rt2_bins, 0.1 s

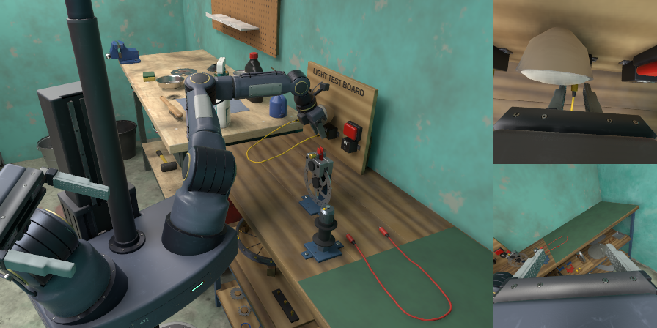R 284 -174 355, 66 69 -29, 64 -72 -26, 110. L -7 752 99, 16 45 -88, 94 -34 0, 30. Base. Camera 711 -287 664, -63 60 -49, 69 73 0

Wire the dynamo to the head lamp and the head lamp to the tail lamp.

0 128 128 128 128 128 128 0 127 127 131 128 128 128 185 128 128 128
